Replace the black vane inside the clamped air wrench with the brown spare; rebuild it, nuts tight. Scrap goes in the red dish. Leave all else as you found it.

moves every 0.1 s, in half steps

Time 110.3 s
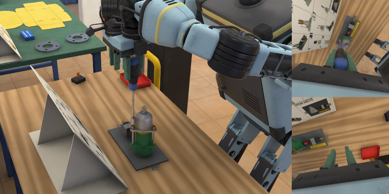C531 R477663573500600500455500589030e490617649 L495637507499600500580501560029e553594458

L501502502500616500500
L503500501498616501500e498512497
L502500499498616501500
L502500499500616500500
L502500499500616500500e496510501
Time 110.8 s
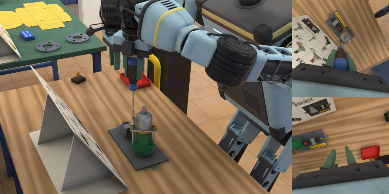C531 R477662573500600500455500589030e490617649 L495637507500600501585501447029e552599457

L502502499500616500500
L502500499500616500500
L502502499500608500500e496512501
L500502500500568500500
L500506500500524500500
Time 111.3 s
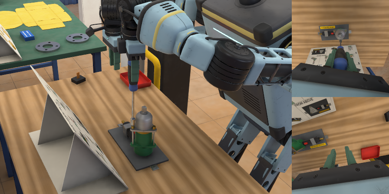C531 R477663573500600500455500589030e490617649 L495638506501600501516501401029e551601457

L500512500
L500516500500492500500
L498512501500452500500
L499504503500408500500e503494498
L499500503500388500500
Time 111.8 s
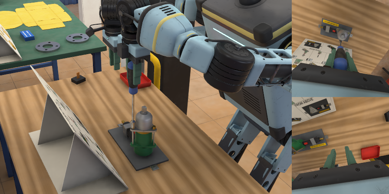C531 R477663573500600500455500589030e490617649 L495640507500600501558500419029e551602456

L501498502501386502500e507486495
L499498498501384502500
L498498497500384500500e506480501
L494500499500382500500
L493498500500384500500
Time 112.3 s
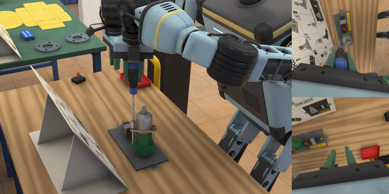C531 R477662573500600500455500589030e490617649 L495640506499600501599501514029e553598456

L496500501500384500500e502482506
L498498501498384501500
L500498500499384503500
L502498499501384502500e504482502
L499498496501384502500
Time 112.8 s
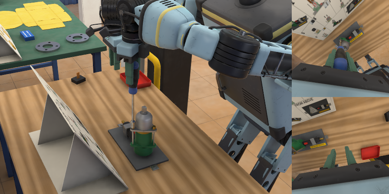C531 R477663573500600500455500589030e490617649 L495640506499600499533501594029e553594457

L499498496500384500500e505480504
L498498497500384500500
L498498497500384500500e504478509
L499500498498386501500
L501498502498384501500
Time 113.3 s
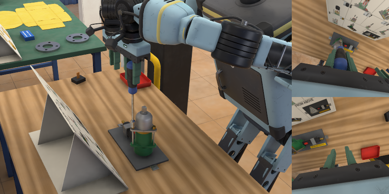C531 R477662573500600500455500589030e490616649 L495640506501600499432502574029e555589459

L502500503499384503500e509476506
L504500502499384503500
L504498499501384502500
L503498498501384502500e511476505
L502498499501384502500
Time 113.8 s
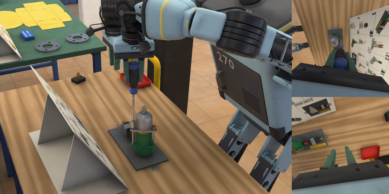C531 R477663573500600500455500589030e490617649 L495640506501600499403501474029e557583460

L498498501500392500500e507474514
L498498501500432500500
hold
L500500500499496503500
hold
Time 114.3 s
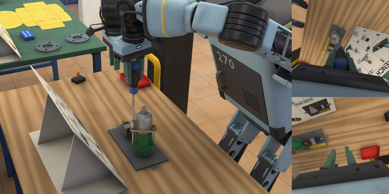C531 R477663573500600500455500589030e490617649 L496640506501600500422501437029e558580462

hold
L497488499
L497476499500508500500
L497478499498550501500
L500490500498594501500
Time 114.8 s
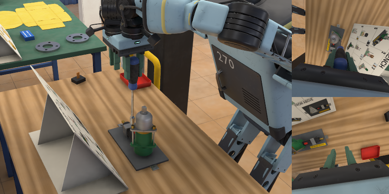C531 R477663573500600500455500589030e490617649 L495636506501600499409500459029e558580462

L499498498500612500500e493520490
L499500498499616498500
L498500501499618498500
L498500501499618498500e489524495
L498500501500618500500
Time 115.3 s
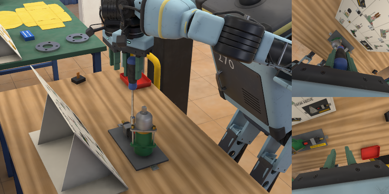C531 R477663573500600500455500589030e490617649 L495636506500600498422501562029e556586460

L498500501500618500500e494518495
L498500501499618498500
L499502503499618498500e497516495
L499502503500618500500
L501500502500618500500
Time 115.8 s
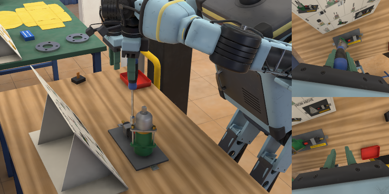C531 R477662573500600500455500589030e490617649 L494636506499600499521501598029e554591458

L501502502500618500500e495516496
L501500502500618500500
L501500502500618500500
L501500502498618501500e494514499
L503500501498618501500
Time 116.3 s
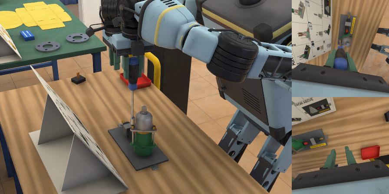C531 R477663573500600500455500589030e490617649 L495637507499600500597501524029e553596457

L503500501500618500500
L502500499500618500500e496514498
L502500499500618500500
L502500499498618501500e497510499
L502500499498618501500
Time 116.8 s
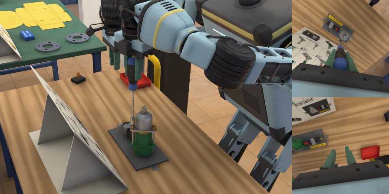C531 R477662573500600500455500589030e490617649 L495637506500600501565501424029e552600457

L502500499500618500500
L502502499499610498500e497508502
L500502500500570500500
L500506500e505492497
L500514500500504500500e505490497
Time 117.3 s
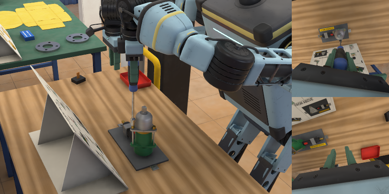C531 R477663573500600500455500589030e490617649 L495638506501600501506501400029e551602457

L500514500500492500500e505490497
L500510500500450500500e505492497
L500502500500406500500e507490495
L498498501500388500500
L496498501500384500500e504484502
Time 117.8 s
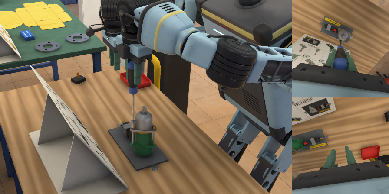C531 R477663573500600500455500589030e490617649 L495640506500600501560501420029e552599456

L495498503498384501500
L496498505498384501500
L499500503499382503500e506482501
L500498500501382502500
L499498498501382502500e507482500
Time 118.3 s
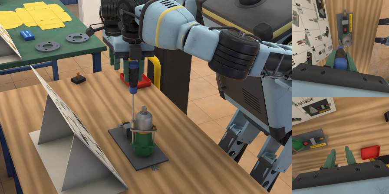C531 R477663573500600500455500589030e490617649 L495640507499600500596501528029e553595457

L498498497501382502500e507478503
L498498497500386500500
L498498497500390500500
L498500497500390500500
L496500498498386501500
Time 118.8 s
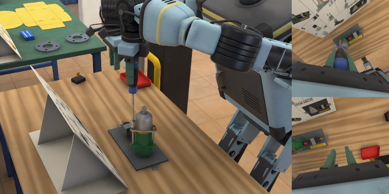C531 R477663573500600500455500589030e490617649 L494640506500600499523501597029e554591458

L498500501498384501500e506480508
L501500502499382503500
L504498499499382503500e509478503
L503498498501382502500e512474504
L502500496503382501500
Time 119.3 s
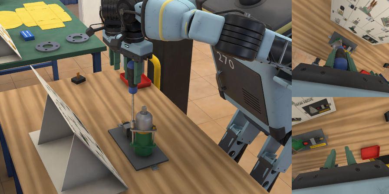C531 R477663573500600500455500589030e490617649 L495640506500600498430501572029e556585460

L501498494501384502500e507478507
L499498496500382500500
L498498501500384500500e506476515
L499500503498384501500e510462525
L502498503499386503500
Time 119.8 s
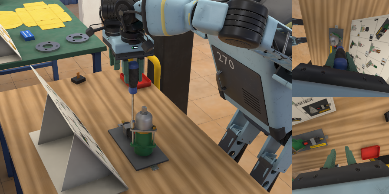C531 R477663573500600500455500589030e490617649 L495640506502600499408501460029e558579464

L501498502499422503500e507476514
hold
L499498498500494500500
hold
hold
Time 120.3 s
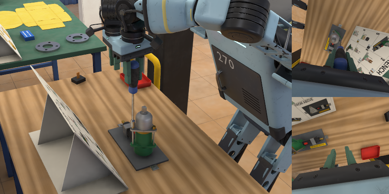C531 R477663573500600500455500589030e490617649 L495640506502600500420501439029e559576465

L500490500
L500480500499504503500
L500480500498538501500
L500490500500582500500e493516490
L496498501499606498500e490520492
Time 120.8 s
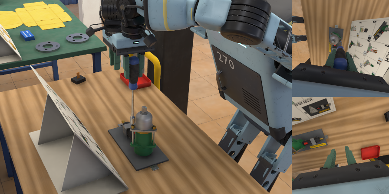C531 R477663573500600500455500589030e490617649 L495636506501600499403500476029e559576464

L492498503499610498500
L488496508500612500500
L488498511500614500500e484524501
L489496515499612498500e486520507
L490496521499612498500e483520511
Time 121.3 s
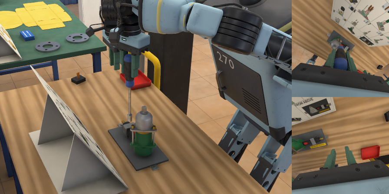C531 R477663573500600500455500589030e490617649 L492635508500600498431501573029e555583464

L493496524500612500500e483518511
L495496528500612500500e485516513
L501496530500612500500e486514512
L507500532500612500500e490514507
L513498530500614500500e491514504
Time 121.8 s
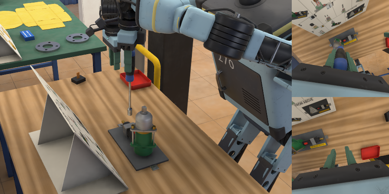C531 R477663573500600500455500589030e490617649 L492635516499600499530501595029e551587467

L516500528500612500500e494514499
L521500524500612500500e495514496
L525506519500612500500e496518491
L526504514500612500500e498518487
L527506508500610500500e501520487
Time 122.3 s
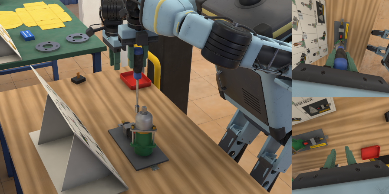C531 R477663573500600500455500589030e490617649 L498636521499600501595501531029e550592465

L527504504500612500500e501516484
L523502499500612500500
L519506496500612500500
L515506494498614501500e498522489
L510502493498614501500e500516490
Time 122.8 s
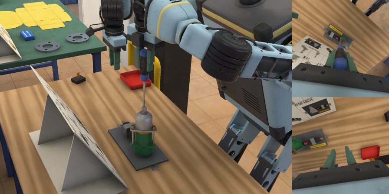C531 R477663573500600500455500589030e490617649 L504637521500600501566501425029e550598461

L507500495500612500500e498516494
L505502497499610498500e496518498
L501500497500612500500
L499502498500612500500e497514499
L499502498500610500500
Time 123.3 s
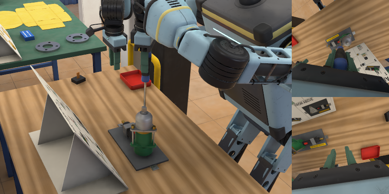C531 R477663573500600500455500589030e490617649 L505637520501600500468501405029e549602460

L502498499500574500500
L500500500500530500500
hold
L500500500
hold
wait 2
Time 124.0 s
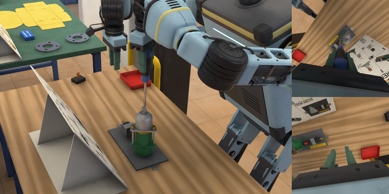C531 R477663573500600500455500589030e490617649 L505637520501600500447501415029e549603461

L502500499500482500500e508476497
L502500499500462500500e511470495
L502500499501454502500
L503502501500458500500e505490497
L500504500500474500500
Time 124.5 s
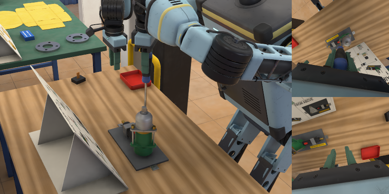C531 R477663573500600500455500589030e490617649 L505638520501600500477501403029e550599460

L500506500
L500512500
L500516500500492500500
L498512501500452500500
L498512501502408499500e505490497
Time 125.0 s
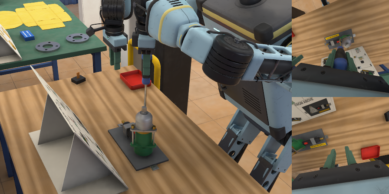C531 R477662573500600500455500589030e490617649 L505639520500600501502501400029e551599459

L498512504502388499500e506484498
L499512506500384500500e504484502
L499512503500382500500e504484502
L500512500502384499500e506486498
L498512497502388499500e506486498
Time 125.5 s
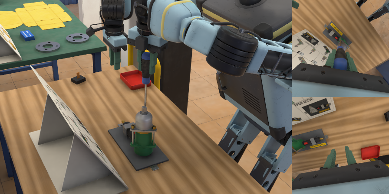C531 R477662573500600500455500589030e490617649 L505639520499600501589501455029e552594459

L495512496502392499500e504490499
L493512497501388497500e499496503
L494512499499386498500e502490506
L496512501497384499500e504480509
L497512499499382498500e506478508
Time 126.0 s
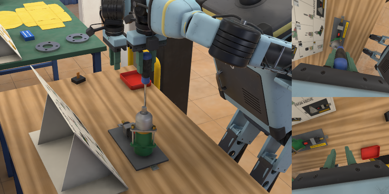C531 R477662573500600500455500589030e490617649 L504639521499600500583501556029e554589461

L499512498500384500500e505482507
L501510497500382500500e507478507
L501510494500384500500e511476505
L501510494499384498500e510476508
L500510493501382497500e508474512
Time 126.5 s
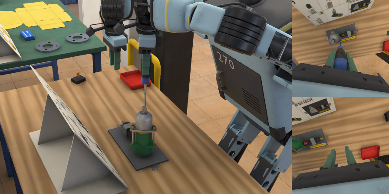C531 R477662573500600500455500589030e490617649 L504639520498600500500500600029e556582462

L499510496501382497500e507472517
L499510498499382498500e508472519
L499510503499384498500e506474523
L501510502499384498500e509472520
L506510501500382500500e512470521
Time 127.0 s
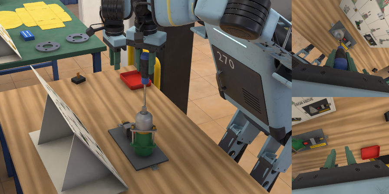C531 R477662573500600500455500589030e490617649 L504639519500600499407501536029e559574467

L506510501500382500500e514470520
L503510501502388499500e511472524
L502510499502424499500
L500510500502468499500
L500510500
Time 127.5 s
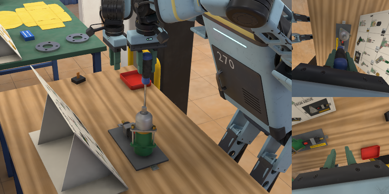C531 R477663573500600500455500589030e490617649 L505639519501600500405500469029e562568471

hold
hold
L501500502
L499490503499504498500
L498484501499540498500
L498488501500584500500e491518484
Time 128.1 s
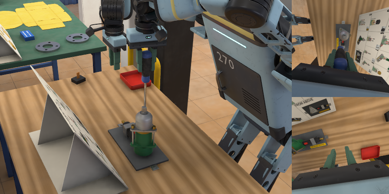C531 R477663573500600500455500589030e490617649 L505638519501600499403501474029e562569471

L499496498500608500500e488526479
L497500499500616500500
L497502499500616500500e485534479
L498500501500614500500
L498500501500614500500e488528486
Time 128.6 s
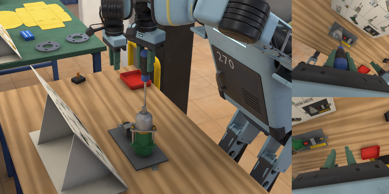C531 R477663573500600500455500589030e490617649 L504637520500600499436501576029e558577465

L498502501500616500500
L499500503498616501500
L499500503498616501500e490526490
L499502503500616500500
L501502502500616500500e490526492
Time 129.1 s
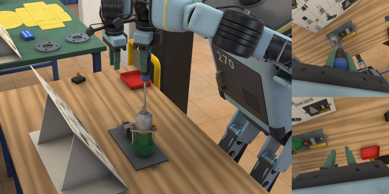C531 R477662573500600500455500589030e490617649 L504637520499600500538501592029e555585462

L501502502500614500500
L502500503500616500500e493524493
L503500501498616501500
L503500501498616501500e492522496
L503502501500616500500
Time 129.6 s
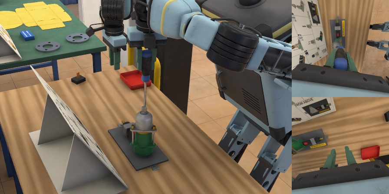C531 R477663573500600500455500589030e490617649 L504637520499600500600501509029e553592460

L503502501500614500500e493520497
L502502499498616501500
L502500499498616501500
L502502499500616500500e493520500
L501500497500616500500
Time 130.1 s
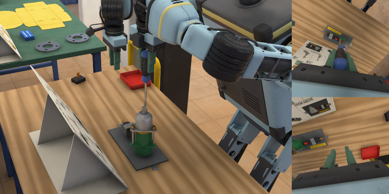C531 R477663573500600500455500589030e490617649 L505638520500600501563501422029e551598460

L501500497500616500500e496512501
L502502499500612500500
L500502500500576500500
L500504500500532500500
L500510500
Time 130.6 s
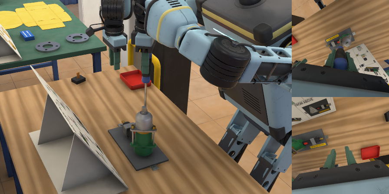C531 R477663573500600500455500589030e490617649 L505638520501600501479501402029e550601460

L500516500500496500500
L501512502500462500500
L501512502500418500500e503492498
L498512501500392500500e507486495
L499510498502386499500e505488497
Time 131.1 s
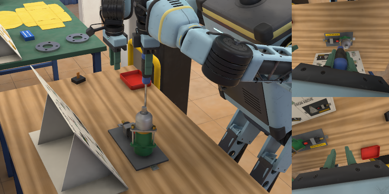C531 R477663573500600500455500589030e490617649 L505639520500600501529501404029e550600459

L496510498502386499500e503488501
L494510499499386498500e502486503
L494510502499386498500e502484506
L495510503499386498500e502484506
L497510502500384500500e505480504
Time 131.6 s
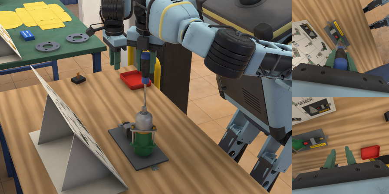C531 R477662573500600500455500589030e490617649 L504639521500600501598501478029e552595460

L500510500500386500500e507482500
L499510498500386500500e507480500
L498510497502386499500e508484502
L498510494502386499500e507482503
L498510494502386499500e509476503
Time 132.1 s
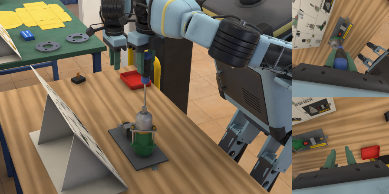C531 R477663573500600500455500589030e490617649 L504639520499600500567501574029e554589461

L498510497501386497500e507478507
L497510499499386498500e503480512
L498510501499386498500e505480511
L502510499500384500500e508476509
L504510499501386502500e512474507
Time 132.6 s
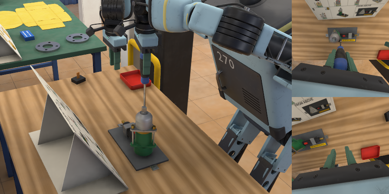C531 R477662573500600500455500589030e490617649 L504639520500600499478501598029e556582464

L505510497503386501500e513472508
L503510498502386499500e511476509
L501510497502386499500e511476512
L499510498502386499500e511472517
L498510501502384499500e509472520
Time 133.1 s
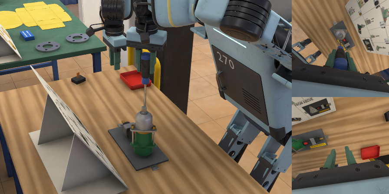C531 R477662573500600500455500589030e490617649 L505639519501600500402501519029e559574467

L499510503500386500500e510472522
L502510503500390500500e513472523
L501510502500424500500e510480515
L501510502500468500500
hold
